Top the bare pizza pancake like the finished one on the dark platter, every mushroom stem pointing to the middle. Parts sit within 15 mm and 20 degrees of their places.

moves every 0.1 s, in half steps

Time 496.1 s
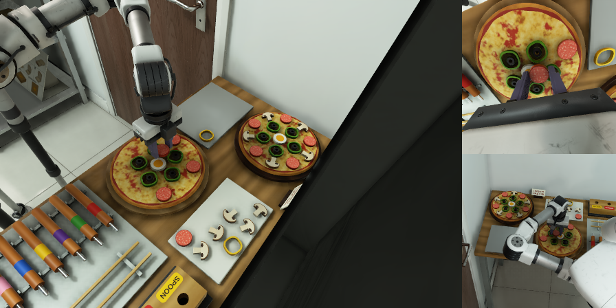C552 R470652366500600500564500576038e432585450

R404506538500492500500
R423508530500494502500
R444510521500496502500
R471508512
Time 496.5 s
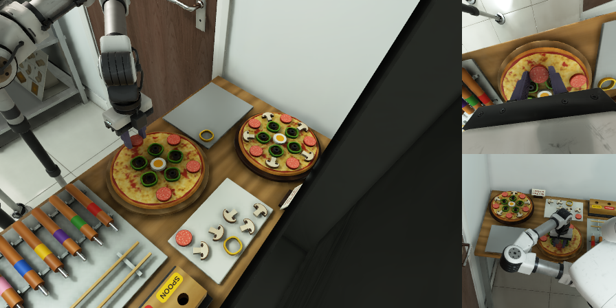C552 R450654374501600500560499580038e420584459

R490504503
hold
hold
hold
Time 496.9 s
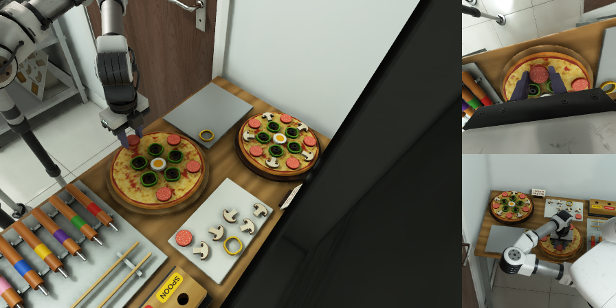C552 R449654374500600500560500580038e419584459

hold
R500514500
R498530500
R498530498
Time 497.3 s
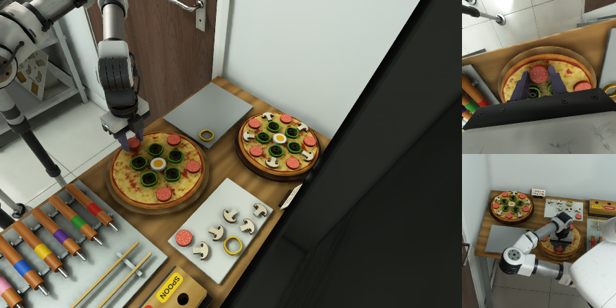C552 R448658374500600500560500580038e420586459

R500522500500500500508
R500512500
hold
hold
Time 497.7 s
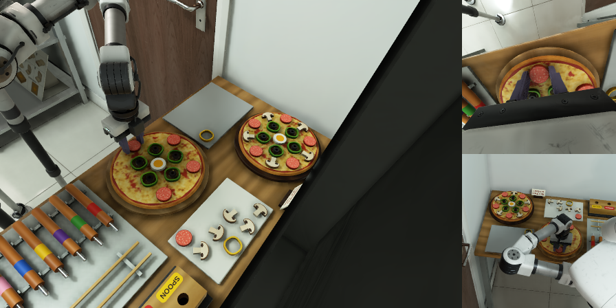C552 R448660374500600500560500580046e421587459

hold
hold
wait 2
R500486500
R503472496
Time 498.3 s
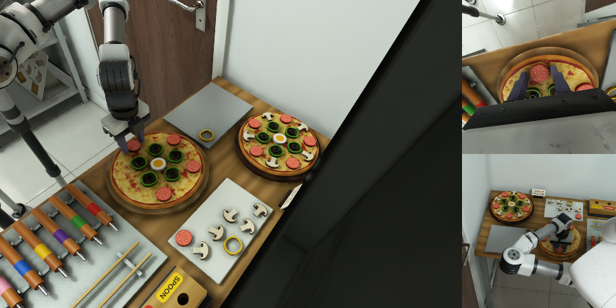C552 R449659374500600500560500580046e421587459

R517466476
R532470452
R549482425e577498438
R561492408
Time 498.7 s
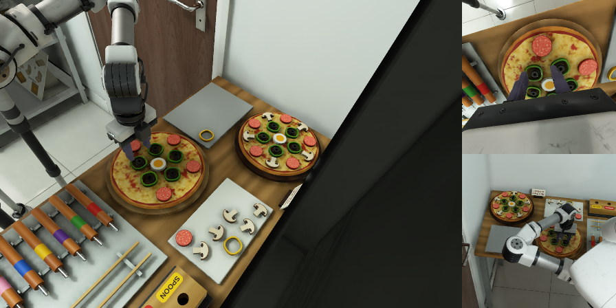C552 R457653362500600500560500580046e430584451

R566498401
R566500401
R566502401
R566500401
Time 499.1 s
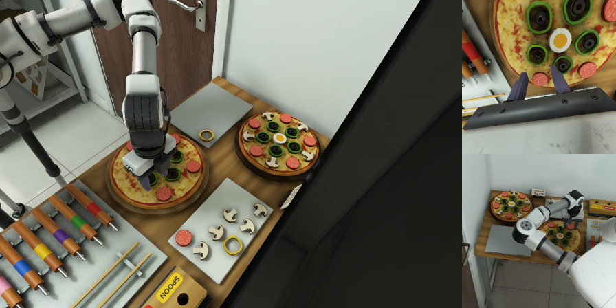C552 R469653343500600500560500580046e447585430

R566500401
R564502403
R561512410
R556522418
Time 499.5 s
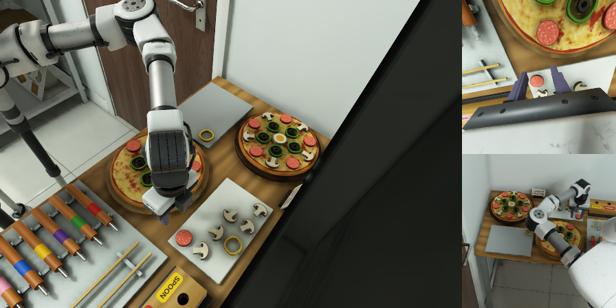C552 R484654320500600500560500580046e457588409

R543530438
R529532458
R516520480
hold
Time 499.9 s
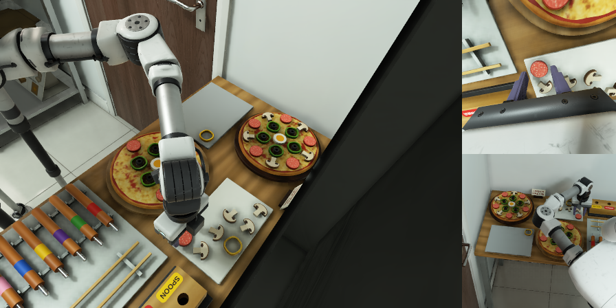C552 R489659312500600500560500580046e460592398

hold
hold
R502500500
hold
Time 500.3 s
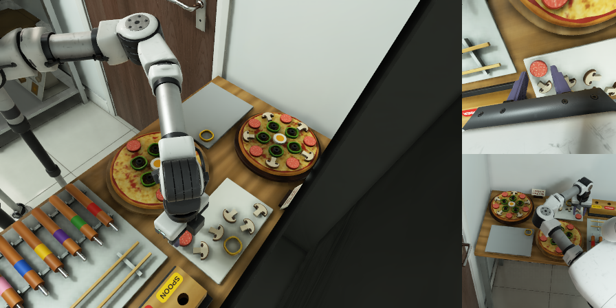C552 R489659312500600500560500580046e460592398

R500508500
R500522498
R500528498
R500524500
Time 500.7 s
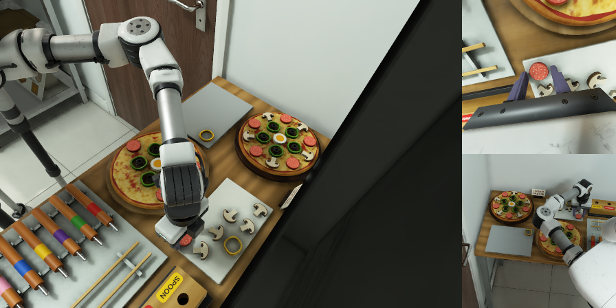C552 R490663312500600500560500580046e461594397

R500516500500500500491
R500508500
R500504500
hold
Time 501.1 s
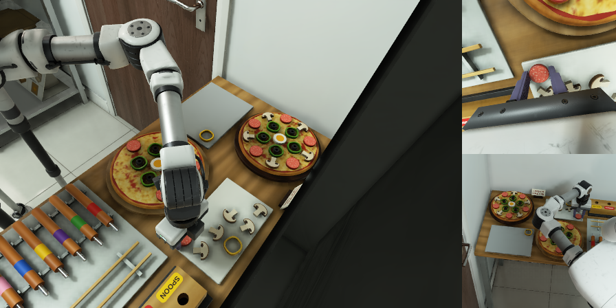C552 R489665312500600500560500580038e461595397

hold
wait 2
R500488500
R498472500500498500500
R489454509500492500500
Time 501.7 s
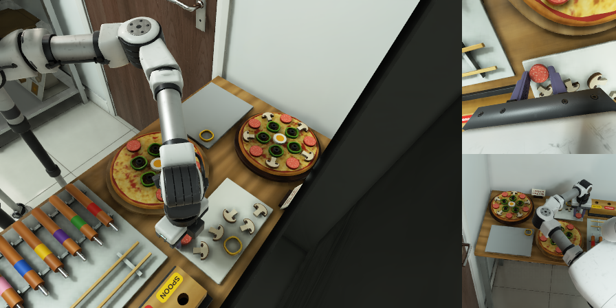C552 R489663312500600500560500580038e461593398

R476446521500482500500
R453450540500472500500
R431466557500466500500
R420482569500464500500
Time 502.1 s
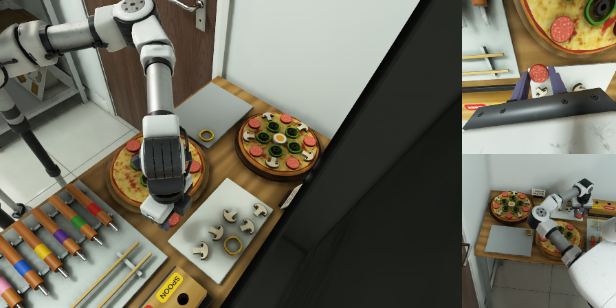C552 R480653320501600500544500590038e457585408

R418494571500464502500e469482576
R416500571500464502500
R416502569500462502500
R419502565500462502500
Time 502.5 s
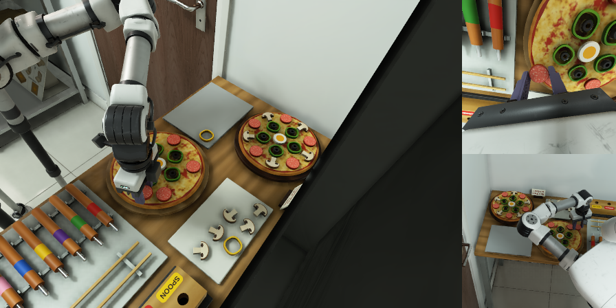C552 R462652335501600499518501598038e449581425

R427504560502464500500
R442510550502472500500
R458510536500480502500
R478506519500488502500
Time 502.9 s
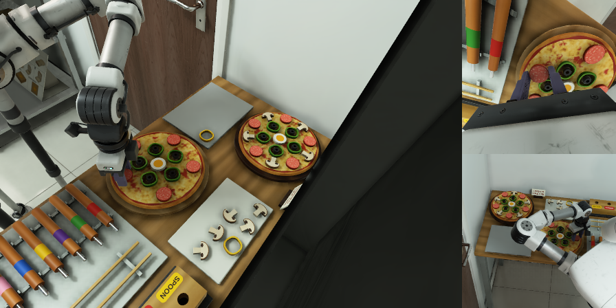C552 R449654346501600500496500600038e442577435

R493502507
hold
hold
R500516498
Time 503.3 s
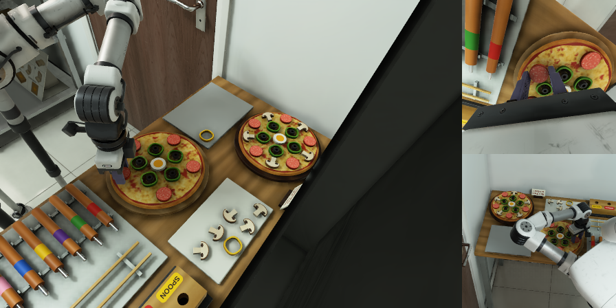C552 R448654347500600500494500600038e441577435

R500530496
R500530498
R500522500500500500510
R500512500
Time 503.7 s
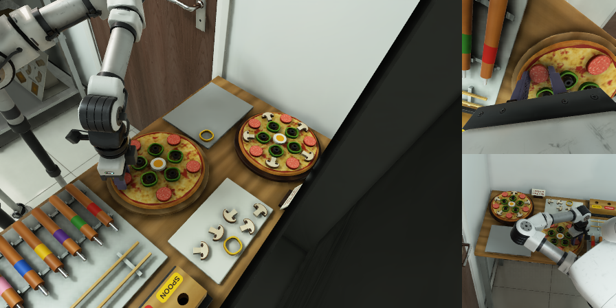C552 R448660347500600500495500600038e443579434

R500504500
hold
hold
hold
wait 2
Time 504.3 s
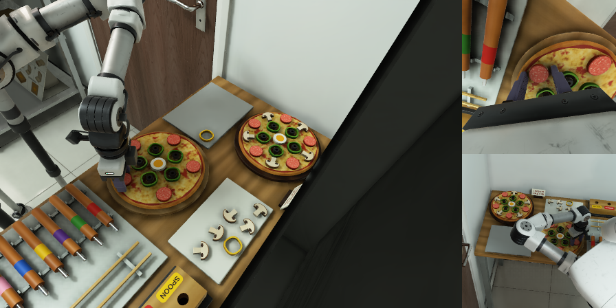C552 R448660347500600500495500600048e443580434

R500486500
R505470495
R526466479
R551472459
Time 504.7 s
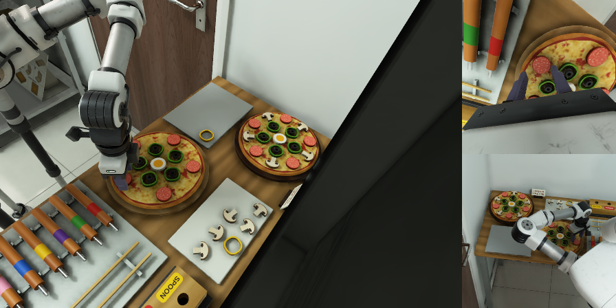C552 R452655344500600500494500600048e443578433

R577484440
R594494428
R599498421
R599500419
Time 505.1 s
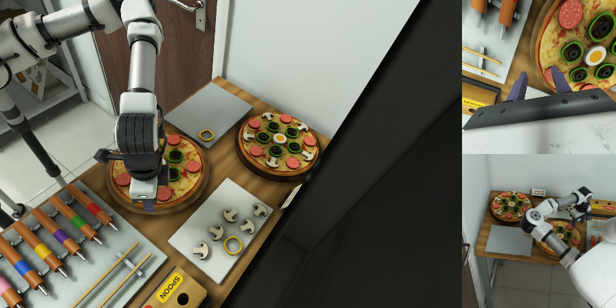C552 R469653330500600501495499600048e452580418

R599502419
R599504421
R594512428
R585522435
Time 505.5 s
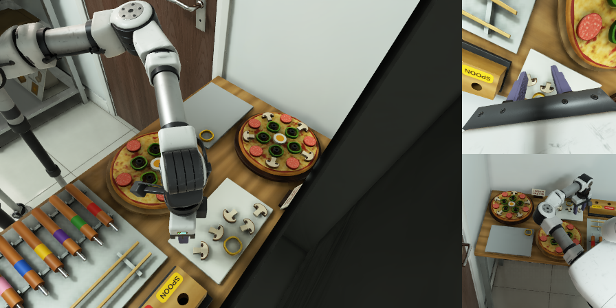C552 R492654311500600501494499600048e459585398

R564530450
R544532464
R524522483
hold
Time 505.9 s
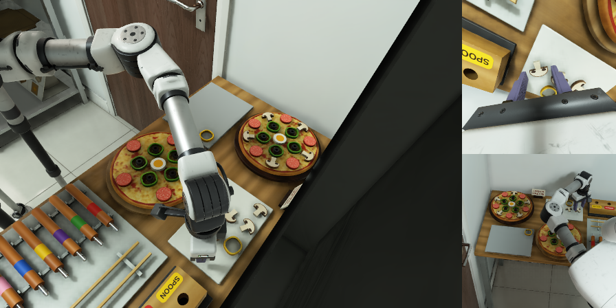C552 R500659305500600501495499600048e461591386

hold
hold
R502514498
R502528498
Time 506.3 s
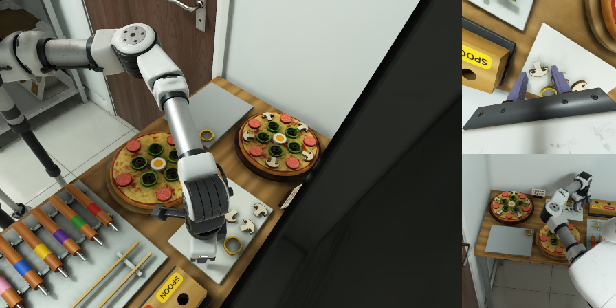C552 R500660305501600500494500600048e461592386

R500530498
R500522500500500500492
R500512500
hold
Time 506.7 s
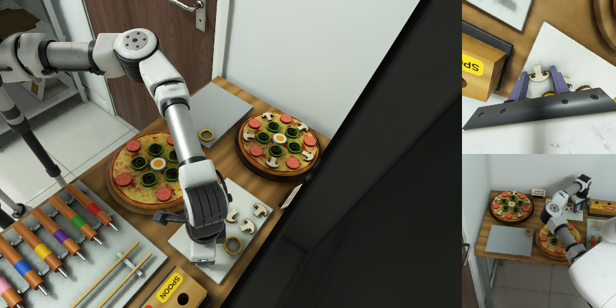C552 R500665305500600500494500600041e461594386

hold
hold
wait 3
R500488500
R500472502500502500500
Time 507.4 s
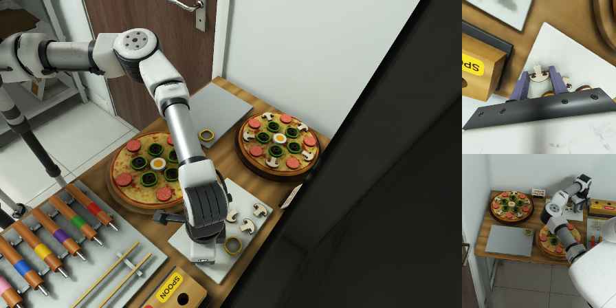C552 R500665305500600500495500600040e461594386

R496454515500512500500
R490444532500522500500
R480452563498532502500
R473466588498542502500
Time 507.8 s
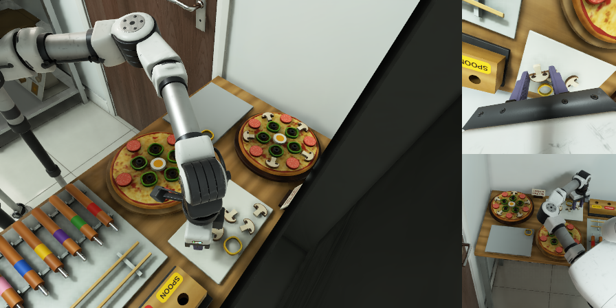C552 R498654312500600500510500600040e460588394

R469484603500546500500e479490607
R467494603500548500500
R468504599500548502500
R471506590500544502500
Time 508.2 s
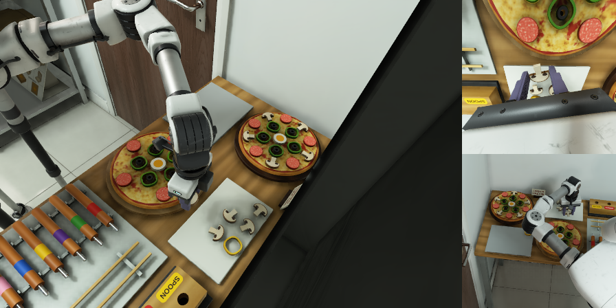C552 R491652333501600500543500590040e454586417

R475510574500536502500
R482510553500526500500
R491508527500514500500
R497502510
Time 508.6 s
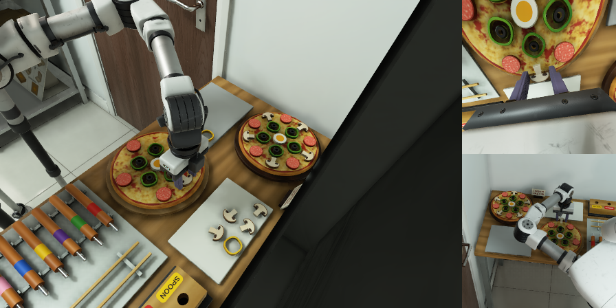C552 R487654345500600499561500580040e449587428

hold
hold
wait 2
R500516498
R501530496
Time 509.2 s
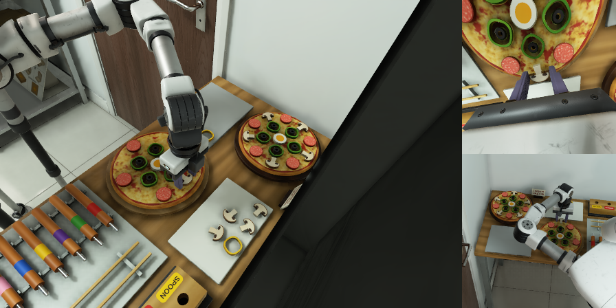C552 R487655346500600500561500580040e450588428

R501530496
R500520500500500500508
R500510500
R500504500
